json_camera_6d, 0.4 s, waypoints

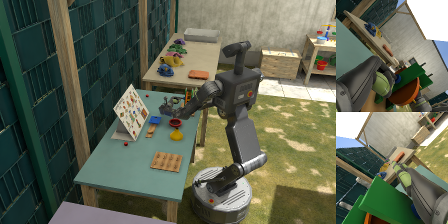R 180 -171 2513, -77 -34 54, 64 -39 66, 29, tips 56 104 74, 27 143 97, 4 153 102, -17 145 97, -40 123 85. L 123 -116 2456, 97 -14 21, 25 56 -79, 0, tips 21 -44 80, 18 -45 123, 6 -44 75, -10 -40 67, -22 -38 60. Base. Camera 1282, 2 -85 -52
{"right": {"position": [0.180, -0.171, 2.513], "rotation": [0.015, -0.857, -0.516, 0.641, -0.388, 0.662], "gripper": 0.029, "thumb": [0.056, 0.104, 0.074], "index": [0.027, 0.143, 0.097], "middle": [0.004, 0.153, 0.102], "ring": [-0.017, 0.145, 0.097], "little": [-0.040, 0.123, 0.085]}, "left": {"position": [0.123, -0.116, 2.456], "rotation": [0.002, -0.817, -0.576, 0.251, 0.558, -0.791], "gripper": 0.000, "thumb": [0.021, -0.044, 0.080], "index": [0.018, -0.045, 0.123], "middle": [0.006, -0.044, 0.075], "ring": [-0.010, -0.040, 0.067], "little": [-0.022, -0.038, 0.060]}, "base": [0.000, 0.000, 0.000]}

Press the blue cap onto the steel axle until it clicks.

{"right": {"position": [0.176, -0.173, 2.514], "rotation": [0.015, -0.857, -0.515, 0.641, -0.387, 0.663], "gripper": 0.029, "thumb": [0.056, 0.104, 0.074], "index": [0.027, 0.143, 0.096], "middle": [0.004, 0.153, 0.102], "ring": [-0.017, 0.144, 0.097], "little": [-0.040, 0.123, 0.085]}, "left": {"position": [0.126, -0.115, 2.455], "rotation": [0.004, -0.818, -0.576, 0.250, 0.558, -0.791], "gripper": 0.000, "thumb": [0.021, -0.044, 0.080], "index": [0.017, -0.049, 0.125], "middle": [0.006, -0.043, 0.075], "ring": [-0.010, -0.040, 0.067], "little": [-0.023, -0.038, 0.061]}, "base": [0.000, 0.000, 0.000]}
